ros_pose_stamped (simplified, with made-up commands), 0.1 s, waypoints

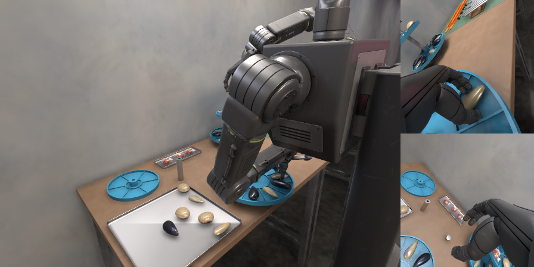R 413 -121 412, 0 0 -100, 98 17 0, 49, tips 13 9 104, 20 70 105, 5 70 105, -8 34 55, -18 33 50. L 242 -211 57, 0 0 -100, -69 72 0, 38, tips 12 -14 104, 20 -64 105, 5 -64 105, -8 -34 56, -18 -33 50. Base. Camera -157 557 566, 71 -61 -35, -66 -75 -5
right_pose: {position: {x: 0.4134, y: -0.1206, z: 0.4124}, orientation: {x: 0.643, y: 0.766, z: 0.001, w: 0.000}}
right_gripper: {position: 0.0489}
right_thumb: {thumb_x: 0.0126, thumb_y: 0.0085, thumb_z: 0.1043}
right_index: {index_x: 0.0200, index_y: 0.0700, index_z: 0.1050}
right_middle: {middle_x: 0.0054, middle_y: 0.0701, middle_z: 0.1052}
right_ring: {ring_x: -0.0084, ring_y: 0.0339, ring_z: 0.0551}
right_little: {little_x: -0.0180, little_y: 0.0327, little_z: 0.0498}
left_pose: {position: {x: 0.2415, y: -0.2115, z: 0.0573}, orientation: {x: -0.371, y: 0.929, z: -0.002, w: 0.000}}
left_gripper: {position: 0.0378}
left_thumb: {thumb_x: 0.0124, thumb_y: -0.0139, thumb_z: 0.1045}
left_index: {index_x: 0.0201, index_y: -0.0644, index_z: 0.1052}
left_middle: {middle_x: 0.0053, middle_y: -0.0642, middle_z: 0.1053}
left_ring: {ring_x: -0.0081, ring_y: -0.0339, ring_z: 0.0555}
left_little: {little_x: -0.0177, little_y: -0.0331, little_z: 0.0500}
base: {forward: 0.0000, left: 0.0000, turn_left: 0.000}

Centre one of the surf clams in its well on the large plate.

right_pose: {position: {x: 0.4135, y: -0.1205, z: 0.4124}, orientation: {x: 0.644, y: 0.765, z: 0.000, w: 0.001}}
right_gripper: {position: 0.0487}
right_thumb: {thumb_x: 0.0120, thumb_y: 0.0094, thumb_z: 0.1042}
right_index: {index_x: 0.0200, index_y: 0.0702, index_z: 0.1050}
right_middle: {middle_x: 0.0054, middle_y: 0.0703, middle_z: 0.1052}
right_ring: {ring_x: -0.0084, ring_y: 0.0338, ring_z: 0.0552}
right_little: {little_x: -0.0178, little_y: 0.0327, little_z: 0.0499}
left_pose: {position: {x: 0.2414, y: -0.2111, z: 0.0575}, orientation: {x: -0.368, y: 0.930, z: -0.002, w: 0.001}}
left_gripper: {position: 0.0295}
left_thumb: {thumb_x: 0.0124, thumb_y: -0.0189, thumb_z: 0.1045}
left_index: {index_x: 0.0201, index_y: -0.0594, index_z: 0.1052}
left_middle: {middle_x: 0.0053, middle_y: -0.0592, middle_z: 0.1053}
left_ring: {ring_x: -0.0082, ring_y: -0.0341, ring_z: 0.0550}
left_little: {little_x: -0.0175, little_y: -0.0330, little_z: 0.0497}
base: {forward: 0.0005, left: 0.0004, turn_left: 0.001}
